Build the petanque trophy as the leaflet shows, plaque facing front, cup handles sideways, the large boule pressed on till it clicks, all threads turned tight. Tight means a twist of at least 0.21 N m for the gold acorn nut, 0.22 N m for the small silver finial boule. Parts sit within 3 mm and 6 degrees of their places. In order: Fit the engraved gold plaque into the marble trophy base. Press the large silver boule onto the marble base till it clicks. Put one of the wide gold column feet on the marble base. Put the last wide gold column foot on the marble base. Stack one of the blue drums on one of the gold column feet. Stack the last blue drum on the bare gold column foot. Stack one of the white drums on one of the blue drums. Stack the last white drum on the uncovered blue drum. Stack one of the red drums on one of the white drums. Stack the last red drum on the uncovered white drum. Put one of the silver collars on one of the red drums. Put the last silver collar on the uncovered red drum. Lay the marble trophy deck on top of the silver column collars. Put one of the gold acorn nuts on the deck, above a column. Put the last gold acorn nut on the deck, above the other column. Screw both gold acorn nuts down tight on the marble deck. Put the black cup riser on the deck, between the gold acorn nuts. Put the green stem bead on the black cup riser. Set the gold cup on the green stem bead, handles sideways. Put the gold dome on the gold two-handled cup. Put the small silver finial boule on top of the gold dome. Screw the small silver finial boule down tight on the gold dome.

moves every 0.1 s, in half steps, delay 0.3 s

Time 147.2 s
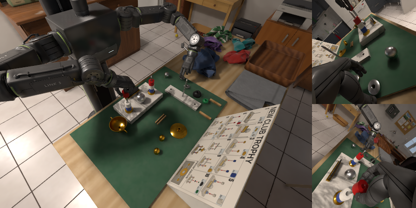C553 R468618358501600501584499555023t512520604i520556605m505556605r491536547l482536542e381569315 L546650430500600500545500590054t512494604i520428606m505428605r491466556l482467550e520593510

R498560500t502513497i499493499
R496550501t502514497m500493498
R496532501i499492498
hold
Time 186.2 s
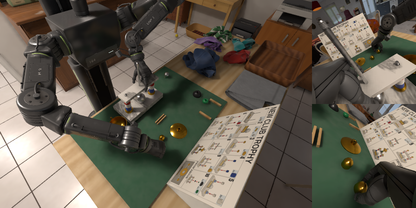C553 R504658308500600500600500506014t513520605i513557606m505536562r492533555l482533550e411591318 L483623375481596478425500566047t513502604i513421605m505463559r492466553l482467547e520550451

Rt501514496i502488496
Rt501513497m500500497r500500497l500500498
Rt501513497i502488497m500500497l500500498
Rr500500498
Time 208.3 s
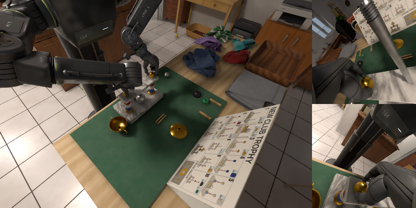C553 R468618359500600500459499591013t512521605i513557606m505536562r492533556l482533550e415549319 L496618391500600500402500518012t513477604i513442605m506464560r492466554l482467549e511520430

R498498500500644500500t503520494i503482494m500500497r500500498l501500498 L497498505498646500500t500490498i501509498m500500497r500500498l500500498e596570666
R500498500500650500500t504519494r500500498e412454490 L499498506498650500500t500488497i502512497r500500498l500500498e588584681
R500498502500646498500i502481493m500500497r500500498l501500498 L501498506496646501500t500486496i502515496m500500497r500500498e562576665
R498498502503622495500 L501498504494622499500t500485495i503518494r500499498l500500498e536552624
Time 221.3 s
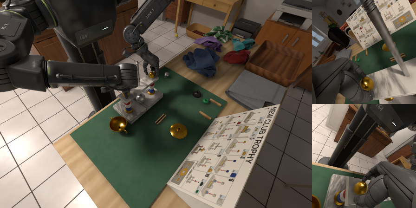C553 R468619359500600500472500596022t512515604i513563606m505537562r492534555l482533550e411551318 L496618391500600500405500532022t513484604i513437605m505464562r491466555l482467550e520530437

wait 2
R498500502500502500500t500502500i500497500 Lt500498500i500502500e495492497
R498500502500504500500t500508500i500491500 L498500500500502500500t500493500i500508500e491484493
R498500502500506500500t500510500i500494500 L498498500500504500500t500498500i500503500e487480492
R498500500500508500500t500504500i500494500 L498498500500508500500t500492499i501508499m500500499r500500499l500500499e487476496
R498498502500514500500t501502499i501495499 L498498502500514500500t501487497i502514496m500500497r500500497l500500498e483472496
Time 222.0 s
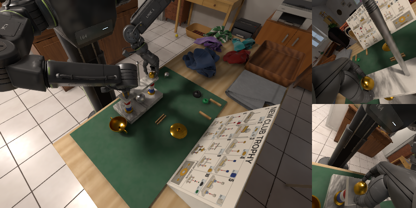C553 R468619359500600500472500596021t512516604i513563606m505537562r492534555l482533550e411551318 L496618391500600500405500532021t513484604i513437605m505464562r491466555l482467550e520530437

R498498502500526500500t502509497i502487496m500500498r500500498l501500499 L498498502500528500500t502482495i503519494l501500498
R498498502500562500500t502517495i503481493m500500497l501500498e456488488 L498498502500562500500t501487496i502515495m500500497l501499498
R498500500498600500500t503519494i503481493r500500497 L496498503500600500500t501485496i502516495m500500497r500500498l501499498e546514596
R498498500498630500500t503519495m500500497l500500498 L496498503500630500500r500500498e569550646
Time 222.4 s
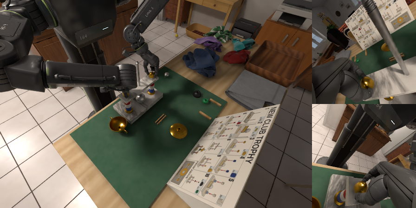C553 R468619359500600500476499597014t512520605i513558606m506537562r492534555l482533550e410551317 L496618391500600500406500535013t513478604i513441605m505464561r491466554l482467549e518526436

R498498500500640498500r500500498l500500498 L497498505498640500500t502483495i503518495m500500497r500500498l500500498e573574671
R498496500502620498500m500500497r500500498 L499498504496622499500i503519494r500500498l500500498e551568644
R496496501504594497500t503517495i501481494r500500498l500500498 L498498502496594499500m500500497r500500498e531550607
R496498501504570497500 L498498500496570499500r500499498l500500498e516532570
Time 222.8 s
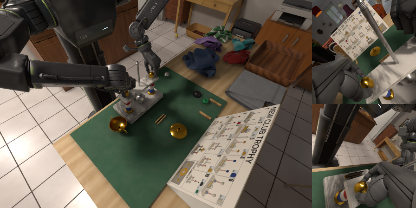C553 R468619359499600499518501598012t512522604i514556605m506537559r492534553l482533548e402548315 L496618391499600501429498571011t512477604i512442605m506463557r491466552l482466547e522526447

R496498503502558498500m500500498r500500498l500501498 L498498500498556500500e506518544
R498498502500552498500e531416532 L498498502498552500500t501487496i503517495m500499499r500499498l500499498e502506530
R496498503500550500500t501515496i503483495m500500498r500500498e531426530 L498498502500550502500t501492498i502512497m500499499e499498518
R494498503502548500500t501517495i503482494m500501498r499501498l500501499 L496498503500550500500t501495499i502509498r500499499e497488508
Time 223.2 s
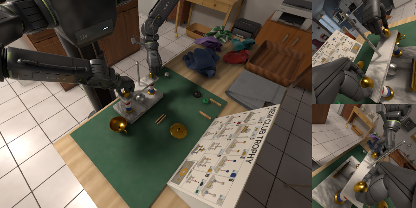C553 R468619359499600500569501573012t513522604i512556605m506537556r492534550l482533545e394539316 L496619391500600501479499598011t513476604i512442605m506463554r492466549l482466544e529535466

R495498505502550500500t500511497i502487496 L496498501500550502500t501493498i502512497e493476495
R497498505502550500500t500509498i501489497l500501499 L496498501498552500500t501491498i502514497
R498498502500554498500t502511497i502487496r500501499e455588468 L496498501500552500500t501489497i502516496e478440461
R498498500500554498500t504513497i503485496e464588475 L498498500498550498500t502488497i503516496e483454464
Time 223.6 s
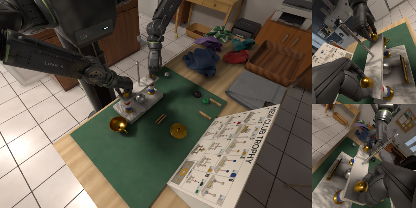C553 R468619358499600500586501551012t513522604i513556605m506537554r492534548l482534544e398528320 L496619391500600501507499600012t512476604i512441605m506463553r492465547l482465543e529535470

R498498500500558498500t504515496i503483495 L500498500498552498500t503485496i503518495
R498498500500576500500t504517495i503482494r500501500 L498500498498572498500t504483495i503519494e528592526
R498498500498598500500t504518495i503480493 L498498502500596500500
R498498502498620500500t504517495e565542501 L497498505501620504500t501484495i503515495
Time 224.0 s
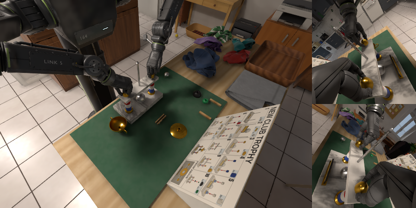C553 R468619359499600500596501527013t511521604i513556605m506538553r491536547l482535543e392539315 L496619391500600501535499594012t511477604i512442605m506463553r492464547l482465543e526528466

R498498502500638498500e612508518 L497498507501638504500t500481494i503516495
R499498504500646498500e656450546 L497498505499648506500t500483494i503518494
R499498504498652498500e688388588 L495498505499654506500e493542396
R498498502494626501500e663382596 L496496503499626506500
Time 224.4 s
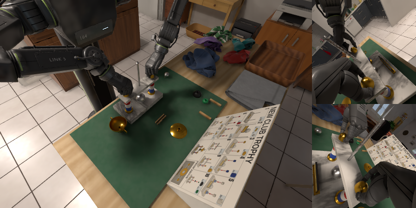C553 R468619359498600500598502482012t512523604i514556606m506538553r492536547l482535543e394548314 L497619391502600501571497571012t514477604i512443605m506463553r492464547l482465543e530542469

R498496500492584501500 L497496505501582504500
Re555454545 L497496505500542502500
Rt507517495 Lt501485496i502514496
L496498503t502482495i503516495
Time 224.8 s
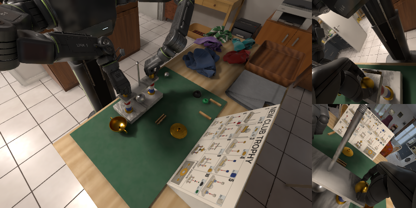C553 R468619359500600503559502419012t511523604i515556606m506538553r492536547l482535543e417537323 L496619391500600500600500502012t513478604i512444605m506463553r492464547l482465543e531550457

Lt502481494
Li503516495
R498498502500500500500t504517495i501482494 Lt502481494i502515495
R498498502500496500500t502508498i500491498 L498498502502496498500t501491498i501507498
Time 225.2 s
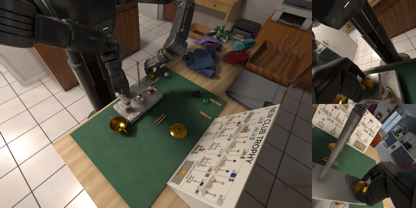C553 R468619358500600500543500410012t513522604i515556605m506538553r492536547l482535543e424531329 L496619391499600500599501484012t512478604i512444605m506463553r492464547l482465543e530551453

R498498502500492500500t499500500i501500500e496488503 L498498502502490498500t500501500i499500500
R498498502500462500500t500499500i501501500e482468503 L498498502500460498500i500499500
R496498503500420500500t500498500i501501500e445476480 L499498504500420498500t500502500i500499500
R496498503500382502500t500498500i500502500e393512443 L499498504500382498500i500498500
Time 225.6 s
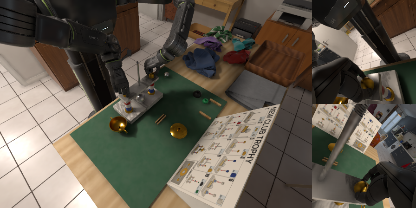C553 R468619358500600500543500410012t513522604i514556606m506538553r492536547l482535543e424531329 L496619391499600500599501484012t512478604i513444605m506463553r492464547l482465543e530551453

R494498503500360500500t500497500i500503500e351552420 L498498502500360500500t500503500i500497500
R494498501500362498500t500496500i499505500m500499504r500500502l500500502e344570423 L498496500498362502500t500504500i500495500m500501504r500501503l500501501
R495498497499378496500m500500505r500498505l501498504e363564443 L496496499496378503500i500495500m500501506l500502504
R497498494499394496500i499503500m500500505r500499503l500499503e396548466 L496496499496394503500t501502500i500496500m500501506r500503504l500501503e479406511
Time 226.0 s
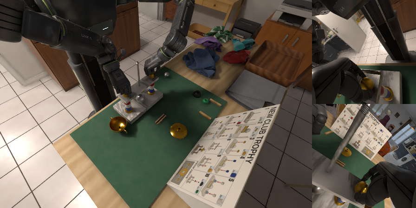C553 R469619359500600501570501428016t513520604i515558606m506538553r492536547l482535543e418528327 L496619391501600500599499517016t512481604i513441605m506463553r492464547l482465543e531549460

R497498496499406496500i499501499m500500505r500498505l500499504e429528482 L496496501496408503500i500499500m500500505r500501505l501501505e466380471
R500498498501420496500r500499504l500499503e454510492 L495496505498422502500i500501500e472404472
R500498500502432498500i499500500m500499503e480492499 L493494505499436504500m500500502l501500503
R500498502502442498500r500500502l501499502 L491496505499444504500r500500502
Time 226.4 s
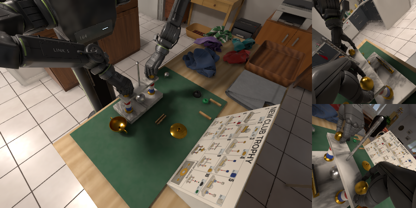C553 R468619359498600500599502488022t513516604i514563606m506538557r492535551l482534546e397537317 L497619391502600501565498576022t512484604i513436605m506464558r492466551l482467545e530540469

R501496504502446498500 L496498503498446502500m500500501l500500501e523578545
R501498504502446500500e547422532 L502498502498446500500
R502498500500446498500e531460518 L504498499498442498500
R505496495497438496500 L502496500498434498500
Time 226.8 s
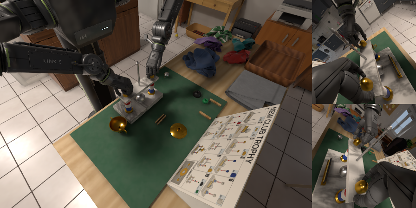C553 R468619358499600500596501528022t513516604i513563605m506537562r492534555l482533549e392537316 L496619391500600501533499595022t513485604i513436605m506464562r492466555l482467549e528531468

R502498498499430496500e473596469 L500496498498426498500
R496498501502422498500 L498496498498420498500
R494498501504406499500 L498498498498406500500
R496498501502384500500 L498500500500384500500e499510405
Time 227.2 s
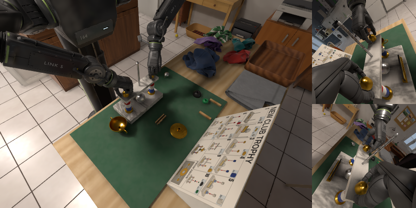C553 R468619359499600499584501555021t513516604i513563606m506536562r492534556l482532550e396531319 L496619391500600501503499600022t513485604i513437605m506464562r492467556l482467550e530542473

R498496502502364500500 L498500500500366500500e482466357
R499496504504352499500e597540516 L498500500500354498500e442396308
R499496504504372499500 L500496500499374494500e424380321
R499496504504408499500 L502494502499408492500e429398369
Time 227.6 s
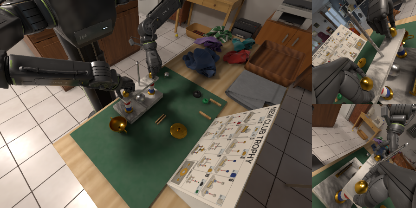C553 R468619358499600499550502587021t513516604i513563606m506536562r492534556l482532550e395546314 L496619391499600501456499590022t513485604i513437605m506464562r492466556l482467550e531548467

R499496504502446500500 L503494504501446494500
R499498504 L503496506501472496500
hold
hold
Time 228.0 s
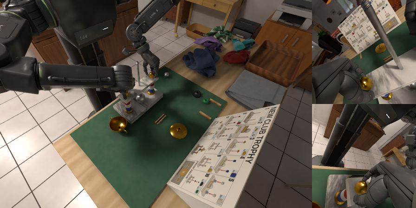C553 R468619358500600500483500599021t513516604i513563606m506536562r492534556l482532550e408552317 L496619390498600500410499543022t513485604i513437605m506464562r492467556l482467550e524534442

hold
hold
hold
hold
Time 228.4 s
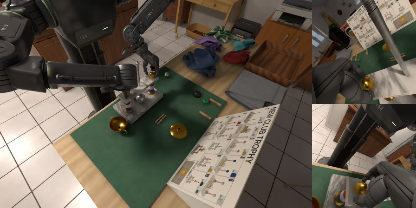C553 R468619359500600501472499596021t513516604i513563606m506536562r492534556l482532550e410552318 L496618391500600500405500531022t513485604i513437605m506464562r492467556l482467550e521531438

Rt499503500i500496500 L498500502500502500500t500497500i500503500e495490497
R498498502500504500500t499509500i500494500 L498500502t500492500i500508500e491482495
R498498502500506500500t500510500i500494500 L498500502500504500500t500499500i500503500e487478492
R498498502500508500500t500504500i500494500 L498498502500506500500t501493499i501507499m500500499r500500499l500500499e487476496
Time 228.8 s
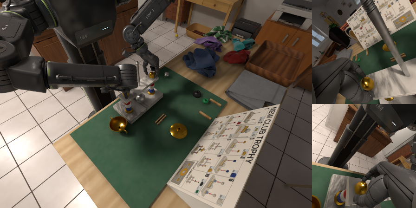C553 R468619359500600501472499596021t513516604i513563606m506536562r492534556l482532550e411552318 L496618391500600500405500531022t513485604i513437605m506464562r492467556l482467550e520531438

R498498502500514500500i500496499 L498498502500514500500t501487497i502513497m500500497r500500497l500500498e486470498
R498500502500526500500t501510497i502488497m500500499r500500498l500501499 L498498502500526500500t501482495i502518495
R498500502498562500500t502518494i503482494m500500497l500500498e456488488 L498498502500562500500m500500497r500500497l501500498e508476539
R498500500498600500500t502520494i503481494r500500497 L496498503500600502500t501483495i502518494m500500497l501499498e539502589
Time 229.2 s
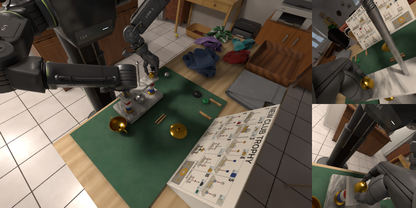C553 R468619358500600501475499597014t512521605i512558606m506536562r492534556l482532550e410552317 L496619391500600500406500534014t513479604i513441605m506464562r492466555l482467549e519528437

R498498500498630500500t503520494i503480493m500500497l501500498 L497498505500630502500t501483495i503518494r500500498e565536642
R498498502500642498500t504519494m500500497r500500498l501500498 L497498505500642500500m500500497r500500498l500500498e568562662
R498498502502622498500r500500498 L499498504498622498500r500500498l500500498e553564644
R498496502504594497500m500500497r500500498l500500498 L499496504496596499500e532548609
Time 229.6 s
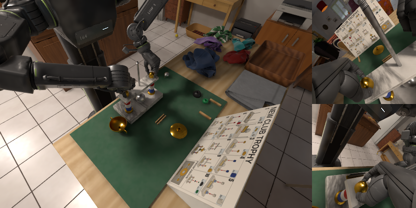C553 R468619358499600499509501600011t510523604i514557605m506537559r492534553l482533548e405550316 L496619390500600501423499563011t513477604i512443605m506464558r492466552l483467547e519525441

R496496503504572497500 L498496502496572501500m500500498r500499498l500500498e517532574
R498498502502560498500t505518494m500500498r500500498l500500498 L498498502496560501500e507516550
R498498502500556498500e533410532 L498498502498556502500e503504532
R496498503502552500500t506519494m500501498r500501498l500501498e528430526 L498498502498554500500i503519494m500499499r499499499l500499499e496494517
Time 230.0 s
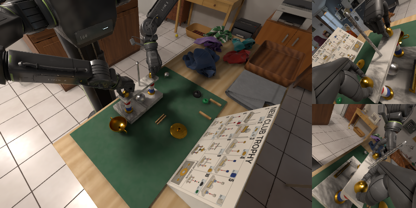C553 R468619358499600499566501575011t511523604i515556605m506537556r492534551l483533546e394542315 L496619391500600501475499597011t513476604i512442605m506464555r492467550l482466545e528533462

R495498505502552500500 L498498500500554502500e494478501
R495498505502550500500 L496498501498552500500
R497498505500552500500e455582470 L496498501500552500500e479442467
R498496500500554498500i501481494r499501499l500501500 L496498503500550500500r500499499l500499500e479448463
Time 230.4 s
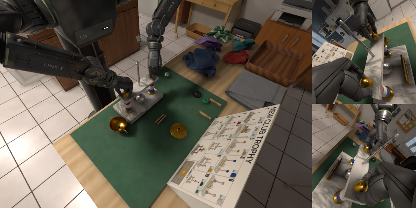C553 R468619358500600500585500552011t512523604i515556605m506537553r492534549l482533544e397530319 L496619391500600501505499600011t513476604i512442605m506463553r492465548l482466543e529534469

R498496500500556498500 L500496500500550498500e491478479
R498498500500564498500 L500498498498558498500
R498498502498584500500 L500498498498580498500e536616537
R500498500498604500500 L498498502498602502500
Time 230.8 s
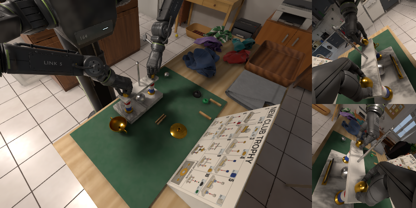C553 R468619359499600501596501528011t512523604i513556605m506538553r492535548l482534543e392538316 L496619391500600501533499594011t512476604i512443605m506463553r491464547l482465543e526528466

R500498500500624500500t503517494r500501499l500501499e580530507 L499496504501626504500t498482495i503517495
R500498500500638498500e623494525 L499496504499640506500
R499498504500646500500e668428559 L496496503499650506500e500560415
R498498502498646500500e683382595 L496498503499648506500e489532394
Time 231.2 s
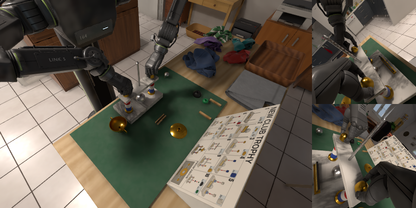C553 R468619359499600500599501484011t513524604i512557606m506538553r491535547l482535543e392547314 L496619391502600501568497573011t515477604i512444605m506463553r491464547l482465543e530539469

R498496500494614501500e646388592 L496496503501614504500
L496496503500570502500
R496496499494534501500
hold
